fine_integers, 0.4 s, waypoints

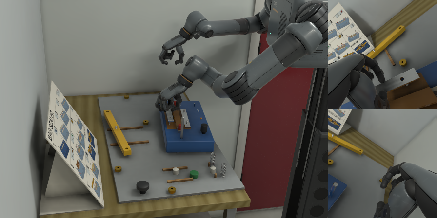R 481 -331 208, 0 0 -100, 100 -1 0, 16, tips 17 24 108, 26 69 109, 6 44 75, -13 40 66. L 500 -77 93, -3 0 -100, -97 -24 2, 8, tips 16 -29 108, 25 -60 109, 6 -45 64, -14 -43 57. Base. Camera 591 1430 840, -4 -90 -44, -100 3 3
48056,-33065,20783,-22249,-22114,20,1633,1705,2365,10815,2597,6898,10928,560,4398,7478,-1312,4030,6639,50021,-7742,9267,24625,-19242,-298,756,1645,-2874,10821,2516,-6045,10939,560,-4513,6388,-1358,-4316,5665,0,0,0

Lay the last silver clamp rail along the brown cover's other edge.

47983,-33061,20798,-22364,-22011,175,1640,1704,2357,10831,2562,6839,10927,560,4399,7490,-1330,4019,6631,50027,-7542,8267,24443,-19270,-253,0,1766,-3513,10565,2420,-5427,10640,560,-4466,6436,-1340,-4280,5730,-1,-1,0
